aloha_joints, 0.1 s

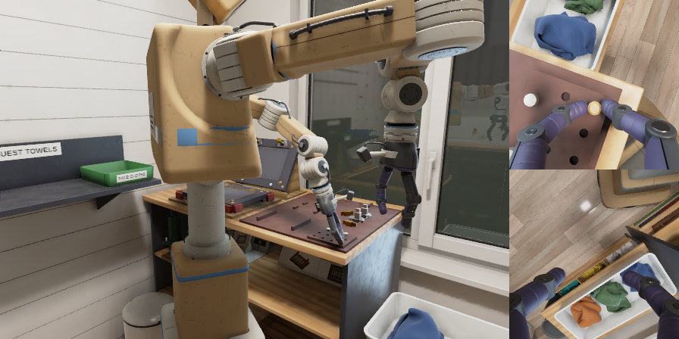R joints 104 54 -103 123 -84 5 78, 323 -332 1091, 0 0 -100, 17 99 0, 61, tips 0 -39 146, 0 38 147. L joints 71 -3 -113 69 -44 -22 -150, 423 -4 894, 30 -23 -93, -61 -79 0, 13, tips 0 15 146, 0 -14 146. Torso joints 664. Base. Camera -159 -852 1310, 33 93 -19, 94 -33 0
[1.242, -0.044, -1.971, 1.204, -0.762, -0.388, -2.625, 0.10, 0.000, 0.015, 0.146, 0.000, -0.014, 0.146, 1.810, 0.939, -1.802, 2.138, -1.463, 0.094, 1.359, 0.48, 0.000, -0.039, 0.146, 0.000, 0.038, 0.147, 0.664, 0.000, 0.000, 0.000]

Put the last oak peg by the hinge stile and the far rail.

[1.253, -0.036, -1.964, 1.223, -0.774, -0.391, -2.615, 0.00, 0.000, 0.011, 0.144, 0.000, -0.008, 0.143, 1.810, 0.938, -1.802, 2.138, -1.463, 0.094, 1.359, 0.48, 0.000, -0.039, 0.146, 0.000, 0.039, 0.147, 0.664, 0.000, 0.000, 0.000]
